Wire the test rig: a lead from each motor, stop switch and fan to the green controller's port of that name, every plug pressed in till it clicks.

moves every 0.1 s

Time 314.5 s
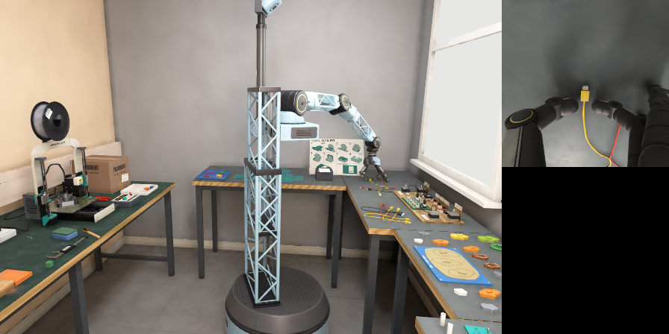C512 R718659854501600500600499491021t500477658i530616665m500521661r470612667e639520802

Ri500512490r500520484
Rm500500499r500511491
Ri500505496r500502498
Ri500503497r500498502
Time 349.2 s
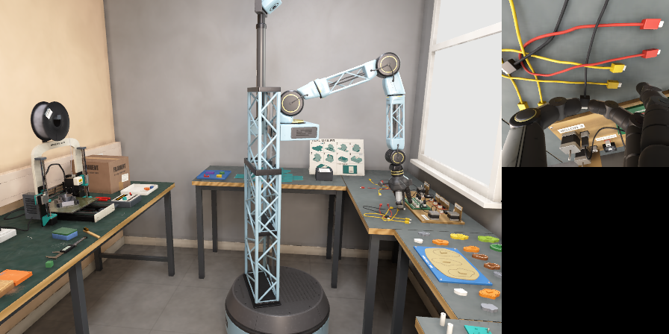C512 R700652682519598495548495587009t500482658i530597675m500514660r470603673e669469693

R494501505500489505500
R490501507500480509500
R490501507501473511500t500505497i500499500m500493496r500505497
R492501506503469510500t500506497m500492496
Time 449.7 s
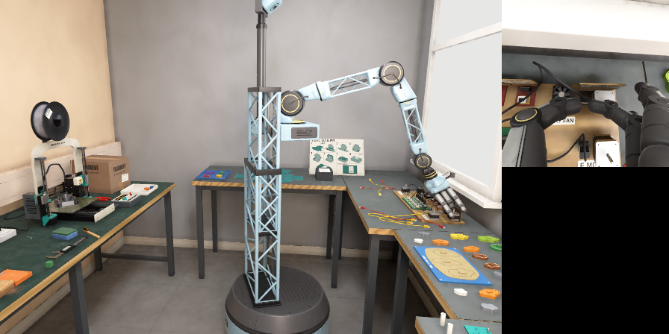C512 R751643664551585486484494402009t500482659i530595676m500514661r470594676e671479685

R470461515509501508500t500518487i500499500m500473482
R461465521511501512500t500515490i500498501m500477486r500499501
R455474525512502516500t500517488i500499500m500475483
R451484529513502519500t500519487m500472481r500500501
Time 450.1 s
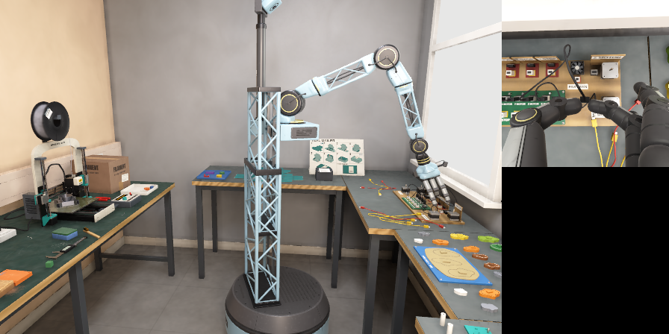C512 R733630674534594499481506402009t500482659i530593677m500514661r470594677e662461679

R450493531513503521500t500520486i500501500m500471480
R451503531511504524500r500500499e499495505
R453509533508504526500r500501499e507504515
R453514534506503528500r500501499e514513526
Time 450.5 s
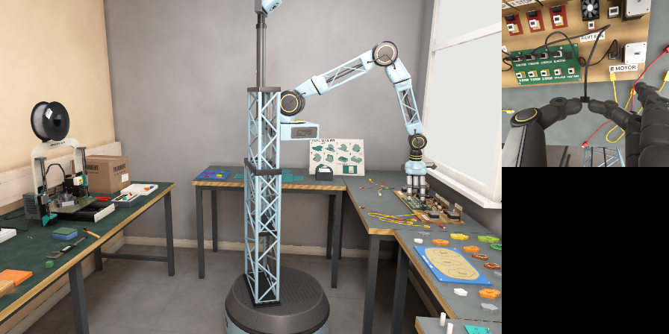C512 R711631687501599511472511405009t500482659i530595677m500514661r470594676e660456681

R452515533504503529500e518520533
R452516533501504529500e521527538
R453518532498503529500e522534541
R453522532496502529500e522541542
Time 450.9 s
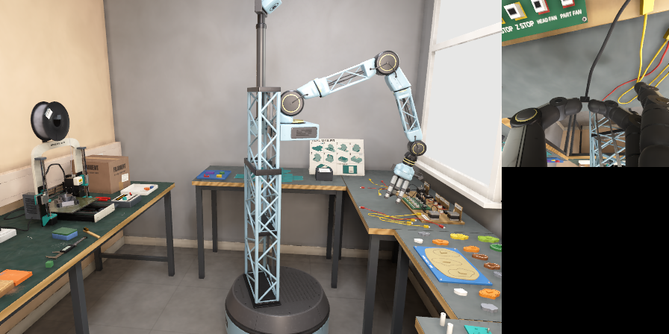C512 R690638701462592512465497406009t500482659i530594677m500514661r470595676e668466696

R454526530494502528500e521548540
R459531525494501524500
R465536521494500520500
R478535512496500513500
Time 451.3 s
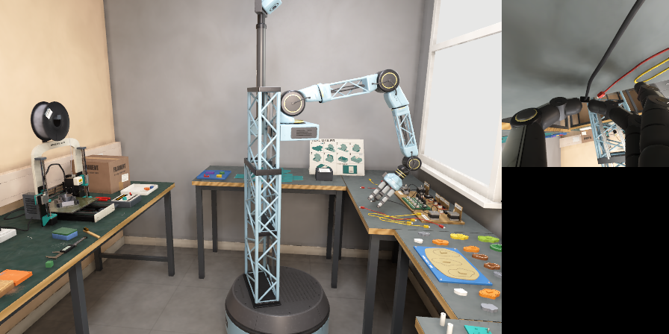C512 R673651710435576505467478408009t500482659i530594677m500514661r470595676e676488710

R492529505498500507500t500515490m500477486
R499516500t500505497m500491496
Rt500499500m500500501
Rm500501500
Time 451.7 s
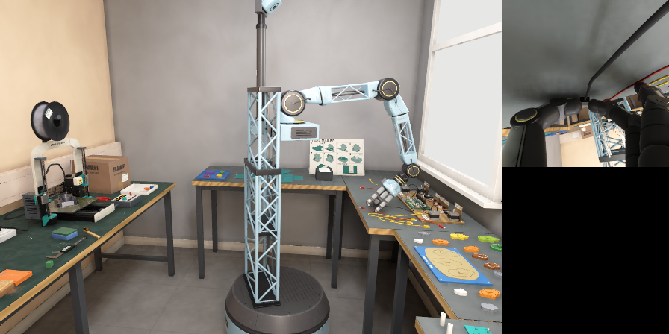C512 R672657711432573504468475408009t500482658i530595677m500515662r470595676e678498713

Rt500498500
Rm500502499
Rt500496500i500516491m500504499r500514492
Rt500496500i500521487m500506499r500520489
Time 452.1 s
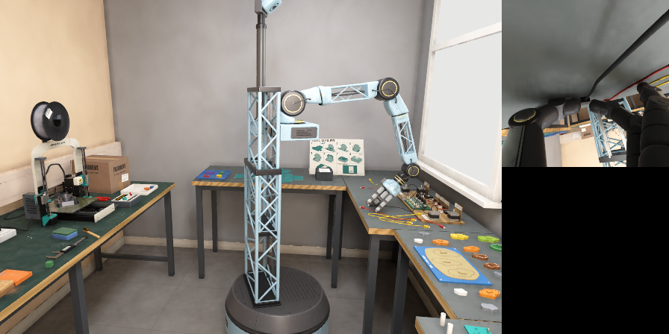C512 R672657711432573504468476408015t500479659i530603672m500517661r470602672e678498713

Ri500521487m500504499r500520488
Rt500498499i500516488r500516489
Rr500511492
Ri500504496r500507494
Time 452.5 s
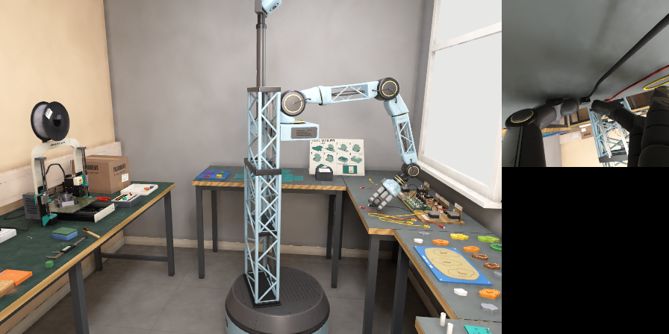C512 R672657711432573504468476408020t500477658i530619662m500520660r470623659e678498713

Ri500505496
Rr500503498
R499499500r500505496
R499495500i500504496r500503497
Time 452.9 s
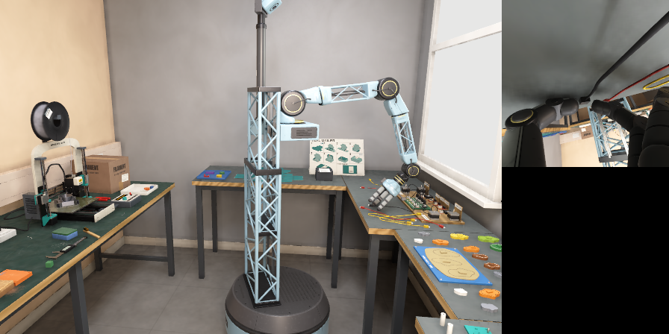C512 R672657711432573504468476408020t500477657i530622659m500520660r470625657e678498713

R500490500i500503497
R500481500
R500476500r500503497
R500483500i500504496
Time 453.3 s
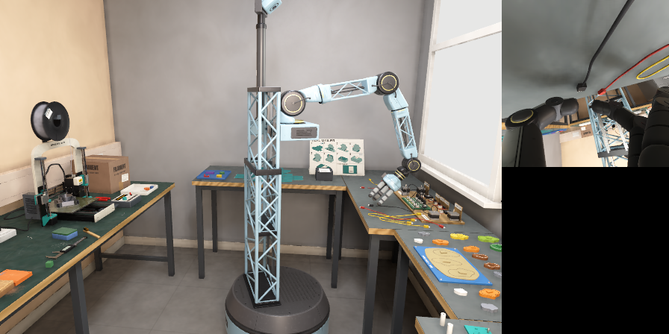C512 R672649711433574504468476408020t500477657i530622659m500520660r470622659e676491713

hold
hold
R500500500
R500499500t500501500i500502498m500499500r500502498
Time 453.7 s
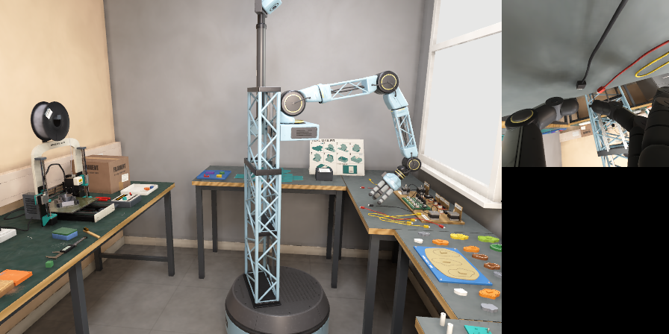C512 R672648711432573504468476408020t500477657i530622659m500520660r470622659e676489713

R500494501504503502500t500502500m500497499
R501489501507506504500t500501500m500499500
R501487500509507505500i500505496r500504496
R500488501508506505500e499501471
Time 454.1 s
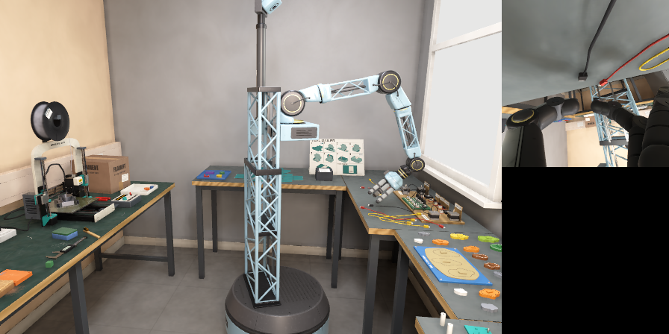C512 R672644711429569516462483409017t500478657i530623658m500519660r470622660e676489706

R500492502505504503500i500503497e499500482
Re500501493
R500500500
hold
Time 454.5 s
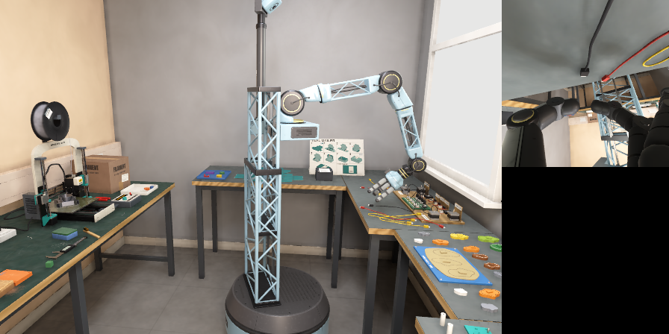C512 R672642712428567520460484410017t500478657i530625657m500519660r470622660e676489701

hold
hold
R499511499
R499521498500499500500
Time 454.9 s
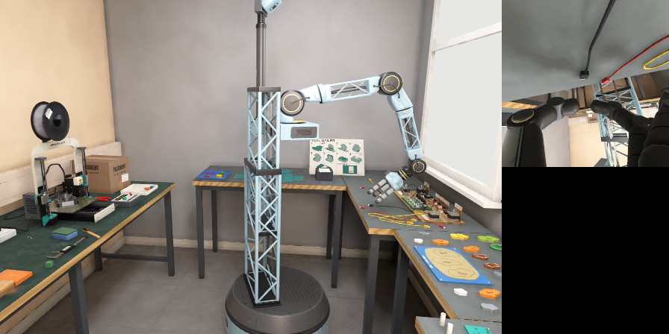C512 R672645711428567520460484409017t500478657i530625657m500519660r470622660e676491701

R500525497
R500522498500499500500
R499514499
hold
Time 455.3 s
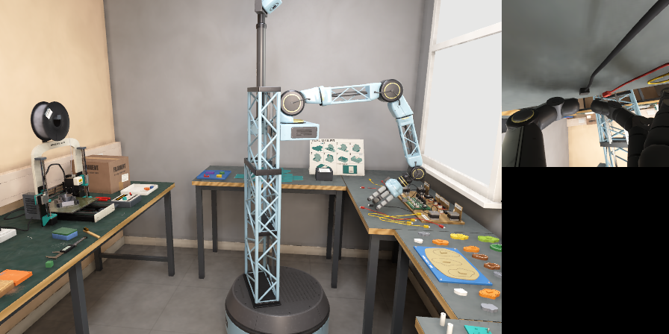C512 R672653711428566519462484409017t500478657i530625657m500519660r470622660e678500701

hold
hold
R501509498500499500500
R502517498500498500500
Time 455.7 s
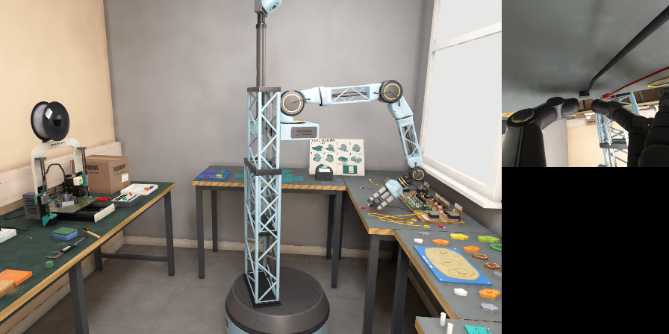C512 R672655710427566518463484409017t500478657i530625657m500519660r470622660e678501701

R501514499500498500500
R501505500
hold
hold
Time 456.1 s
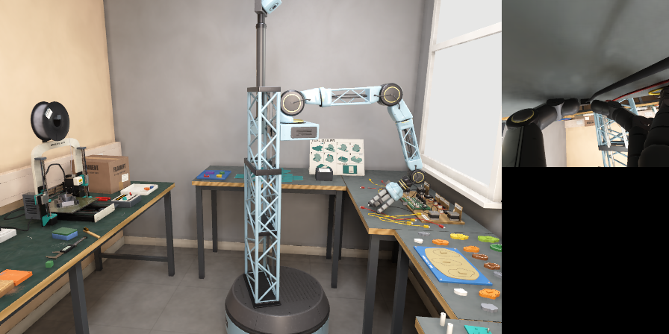C512 R673658710427566517464485408017t500478657i530625657m500519660r470622660e678505702

R500502500t500500501
R500503500t500501501m500498500r500503497
Rt500504501m500495500
Rt500504501
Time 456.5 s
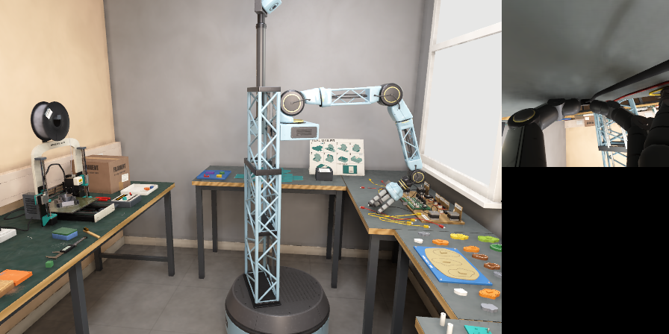C512 R673658710428567518464485408012t500481657i530625656m500516660r470621660e678505702

Rt500504501m500495500
Rt500503501m500495500
Rt500502499i500498502m500494497r500503497
Rt500510494i500493506m500482489r500500499
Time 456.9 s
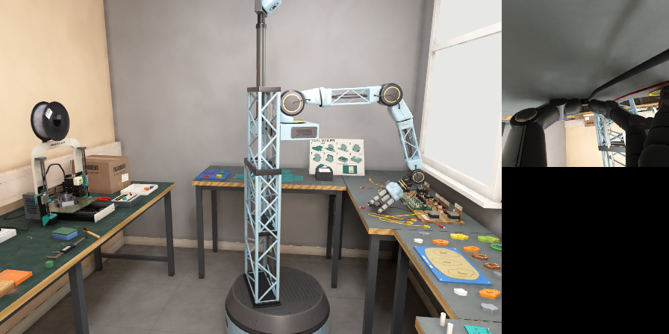C512 R673658710428567518464485408006t500483657i530625657m500512660r470620661e678505702

Rt500516490i500493506m500472481r500497503
Rt500516490i500493506m500476483r500494504
Rt500515492i500492506m500479486r500494504
R499501500t500516492m500479486r500493505
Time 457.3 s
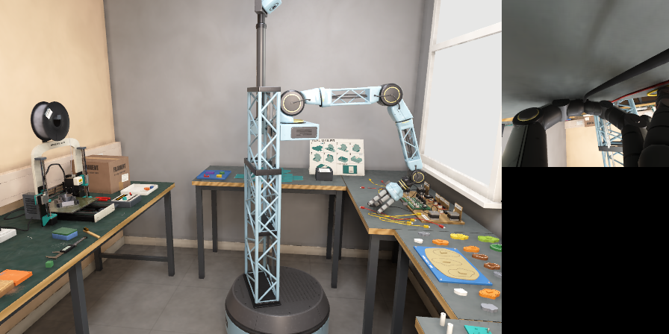C512 R673658710427567517464484408000t500487656i530621660m500505657r470612667e678505702

R499498500t500516491i500492506m500478485r500492505
R499494501t500517490i500492506m500476484r500492505
R500488501i500492506m500475483r500493504
R500484501t500517489i500492505m500475482r500493504
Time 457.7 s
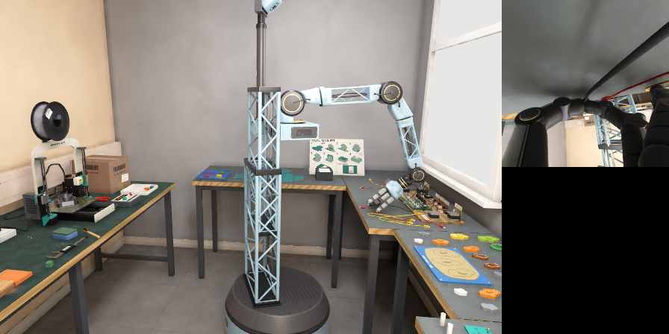C512 R673655710427567517464484408000t500488657i530613666m500506658r470603672e678502703

R500488500t500515491i500492505m500478486r500494503
Rt500512493i500492505m500483490r500493504
Rt500509495i500492505m500488493r500494503
R500500500i500492505r500496501
